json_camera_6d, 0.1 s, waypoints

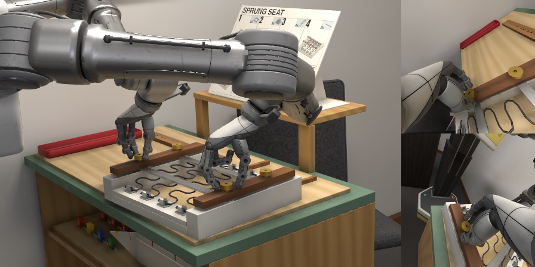R 57 104 1433, 5 96 27, -99 2 12, 31, tips 15 27 134, 26 74 135, 7 74 135, -11 44 71. L -153 50 1671, 5 96 27, 74 14 -66, 30, tips 15 -27 134, 26 -74 135, 7 -74 135, -11 -44 71. Base. Camera 592, -5 -96 -26
{"right": {"position": [0.057, 0.104, 1.433], "rotation": [-0.110, 0.270, -0.956, -0.992, 0.022, 0.121], "gripper": 0.031, "thumb": [0.015, 0.027, 0.134], "index": [0.026, 0.074, 0.135], "middle": [0.007, 0.074, 0.135], "ring": [-0.011, 0.044, 0.071]}, "left": {"position": [-0.153, 0.050, 1.671], "rotation": [0.670, -0.231, 0.705, 0.740, 0.141, -0.657], "gripper": 0.030, "thumb": [0.015, -0.027, 0.134], "index": [0.026, -0.074, 0.135], "middle": [0.007, -0.074, 0.135], "ring": [-0.011, -0.044, 0.071]}, "base": [0.000, 0.000, 0.000]}

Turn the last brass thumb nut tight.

{"right": {"position": [0.056, 0.104, 1.432], "rotation": [-0.108, 0.267, -0.958, -0.993, 0.017, 0.117], "gripper": 0.031, "thumb": [0.015, 0.027, 0.134], "index": [0.026, 0.074, 0.135], "middle": [0.007, 0.074, 0.136], "ring": [-0.011, 0.044, 0.071]}, "left": {"position": [-0.154, 0.049, 1.670], "rotation": [0.129, -0.268, 0.955, 0.990, -0.017, -0.138], "gripper": 0.031, "thumb": [0.014, -0.027, 0.134], "index": [0.025, -0.075, 0.135], "middle": [0.007, -0.074, 0.135], "ring": [-0.011, -0.044, 0.071]}, "base": [0.000, 0.000, -0.001]}
